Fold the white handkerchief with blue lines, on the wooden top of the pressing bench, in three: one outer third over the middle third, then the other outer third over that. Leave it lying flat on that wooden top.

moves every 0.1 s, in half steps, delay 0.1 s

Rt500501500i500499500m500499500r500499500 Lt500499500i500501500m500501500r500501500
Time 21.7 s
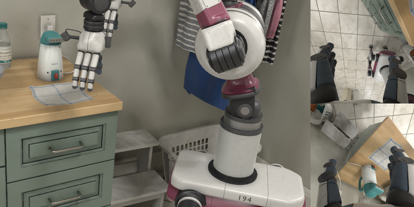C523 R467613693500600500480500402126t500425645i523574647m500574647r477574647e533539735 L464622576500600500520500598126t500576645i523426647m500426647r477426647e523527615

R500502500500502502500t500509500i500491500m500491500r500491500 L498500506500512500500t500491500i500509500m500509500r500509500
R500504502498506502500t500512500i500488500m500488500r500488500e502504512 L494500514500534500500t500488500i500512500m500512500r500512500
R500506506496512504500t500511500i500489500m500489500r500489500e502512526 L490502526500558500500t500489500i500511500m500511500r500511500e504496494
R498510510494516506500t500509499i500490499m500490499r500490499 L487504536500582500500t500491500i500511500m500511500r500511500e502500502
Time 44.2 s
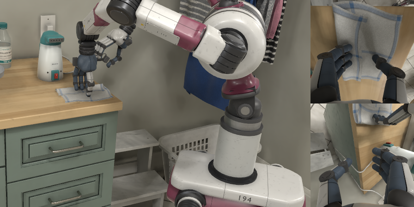C523 R461651712450580467433440456049t500466645i523532647m500533647r477532646e539546754 L449667664500600501555501417048t500534645i523468647m500468647r477467647e485570604

L502506502498418500500
L502506502498422498500e508492520
L502506504498426498500
L502506504498428498500
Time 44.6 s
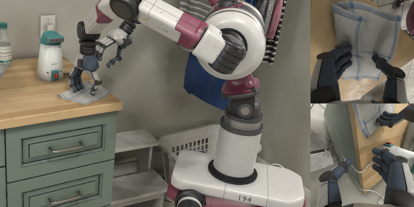C523 R461651712450580467433440456049t500466645i523532647m500533647r477532646e539546754 L449667664499600501592501460049t500534645i523467647m500467647r477467647e487567608

L502506504500430498500
L502506506500432498500e508494518
L504506506500436498500r500501500
L504506506498440498500m500500501
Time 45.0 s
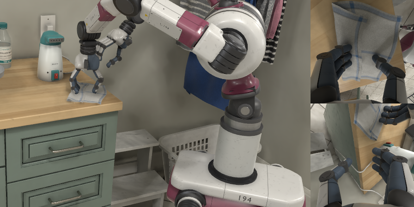C523 R461651712450580467433440456049t500466645i523532647m500533647r477532646e539546754 L449667666499600501600501503049t500534645i523467647m500467647r477467647e489565612

L504506504500444498500
L504506504500454498500r500502500
L504506502500472498500m500501500r500502501
hold
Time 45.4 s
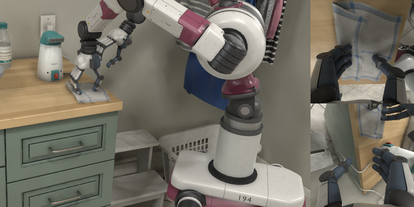C523 R461651712450580467433440456049t500466645i523532647m500533647r477532646e539546754 L450667667499600500589501546049t500534645i523467647m500467647r477467646e491563617

hold
L512506506500496498500
L522506512500494498500i500500501
L530506518500492498500i500501500m500501500r500502500e504498508
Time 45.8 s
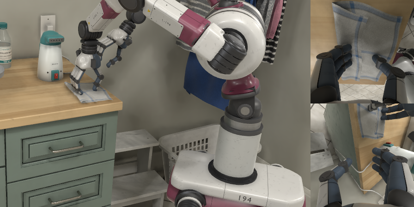C523 R461651712450580467433440456049t500466645i523532647m500533647r477532646e539546754 L451667668499600500586501551049t500534645i523467647m500467647r477467647e492562618

L530506522502492498500e506496510
L530506520502492498500e506496512
L526506518502494498500e506498516
L516506512500496498500e504500508
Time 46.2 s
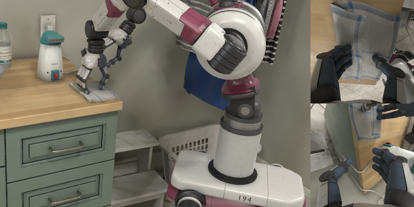C523 R461651712450580467433440456049t500466645i523532647m500533647r477532646e539546754 L456667672499600500583501556049t500534645i523467647m500467647r477468647e494561621

L508504504i500502500r500501500e500502502
L504494502
L502482500502500498500
L502468500502502498500
